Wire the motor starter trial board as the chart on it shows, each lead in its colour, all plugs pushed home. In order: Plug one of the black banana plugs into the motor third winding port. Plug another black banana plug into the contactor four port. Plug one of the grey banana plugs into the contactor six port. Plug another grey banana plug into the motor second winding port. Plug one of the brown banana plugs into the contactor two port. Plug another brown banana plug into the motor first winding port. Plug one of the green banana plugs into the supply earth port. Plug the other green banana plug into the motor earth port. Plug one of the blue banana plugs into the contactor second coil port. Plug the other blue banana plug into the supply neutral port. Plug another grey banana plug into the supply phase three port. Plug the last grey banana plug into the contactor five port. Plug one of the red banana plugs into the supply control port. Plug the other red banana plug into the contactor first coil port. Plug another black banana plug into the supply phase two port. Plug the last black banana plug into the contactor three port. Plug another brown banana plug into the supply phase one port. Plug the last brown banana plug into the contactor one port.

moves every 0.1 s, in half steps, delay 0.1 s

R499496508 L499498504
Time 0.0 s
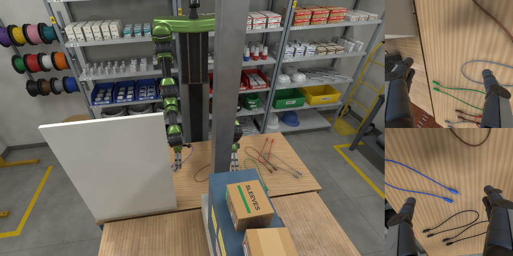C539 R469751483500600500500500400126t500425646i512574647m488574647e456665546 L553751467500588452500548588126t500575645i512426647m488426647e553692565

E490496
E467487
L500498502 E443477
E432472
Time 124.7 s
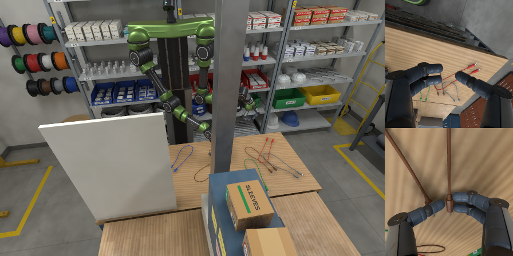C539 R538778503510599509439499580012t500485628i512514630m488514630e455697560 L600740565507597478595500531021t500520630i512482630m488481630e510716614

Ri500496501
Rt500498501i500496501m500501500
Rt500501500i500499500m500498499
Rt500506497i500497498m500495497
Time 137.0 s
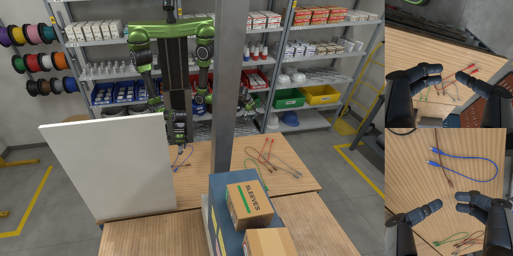C539 R479738487508599507506492600021t500481630i512518630m488519631e427710567 L600740565507597479595500531021t500520630i512482630m488481630e510716614

R633486537494430490500
R609486530494444492500
R579490522494460494500
R544492513496478494500
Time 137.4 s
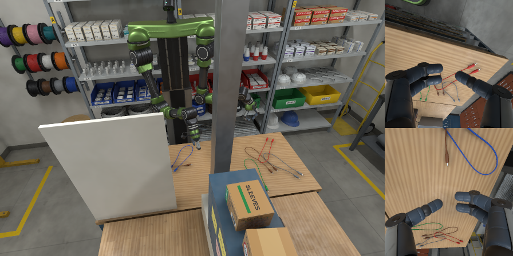C539 R500736493509599507467496594021t500481630i512518630m488519631e434709566 L600740565507597478595500531021t500520630i512482630m488481630e510716614

R518498508498490496500
hold
hold
hold
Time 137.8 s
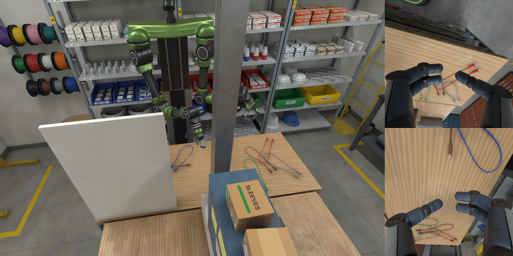C539 R504735494510599506461498592021t500481630i512518630m488519631e435708566 L600740565507597478595500531021t500520630i512482630m488481630e510716615

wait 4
R496498502
hold
hold
B500496500
B500483500
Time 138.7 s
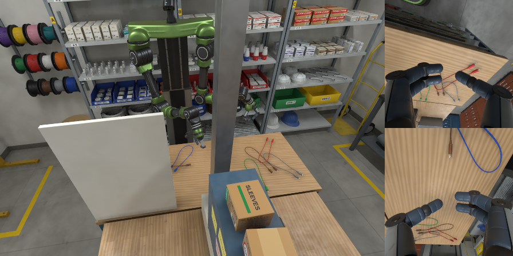C539 R504735494510599506461498592021t500481630i512518630m488519631e435708566 L600740565507597478595500531021t500520630i512482630m488481630e510716614

B500467500
B501456500
B501454500
B500460500
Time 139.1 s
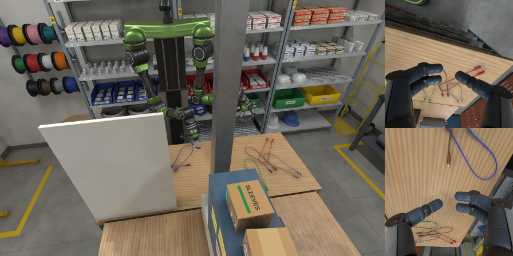C539 R493735492510599506461498592021t500481630i512518630m488519631e423708564 L590741564507597478595500531021t500520630i512482630m488481630e498716613

B500474500
hold
hold
R518500504
